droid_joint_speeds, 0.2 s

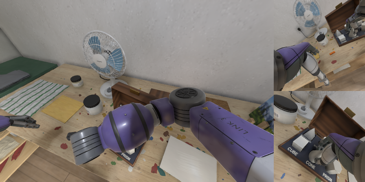R joints 89 -3 -103 108 -138 113 -45, 340 93 202, 0 0 -100, 91 -42 0, 26, tips 14 25 124, 23 66 125, 7 66 125, -10 43 56. L joints 25 141 -59 137 66 14 33, 272 389 325, 0 0 -100, -96 29 0, 96, tips 15 12 123, 21 -106 124, 4 -106 125, -13 -107 122. Torso joints 483. Base. Head 0 43. Camera 141 0 672, 73 0 -68, 0 -100 0

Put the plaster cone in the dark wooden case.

[-0.15, 0.03, 0.09, -0.01, -0.17, 0.10, -0.12, 0.88, 0.000, 0.000, 0.000, 0.000, 0.000, 0.000, 0.000, 0.000, 0.000, 0.000, 0.000, 0.000, 0.00, 0.01, -0.01, 0.00, -0.01, 0.02, 0.01, 0.00, 0.000, 0.000, 0.000, 0.000, 0.000, 0.000, 0.000, 0.000, 0.000, 0.000, 0.000, 0.000, -0.001, 0.000, 0.000, 0.00, 0.00, 0.00]
